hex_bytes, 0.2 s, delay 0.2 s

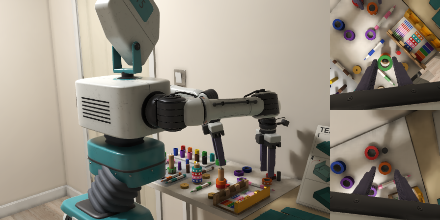R 398 564 1437, 0 100 0, 21 0 -98, 52. L 201 496 1396, 18 98 1, 9 0 -100, 41. Base. Camera 618, -1 20 98, 100 4 0

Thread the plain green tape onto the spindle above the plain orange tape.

80080080080080080097D7DC8018C980F7E9805B42800800800
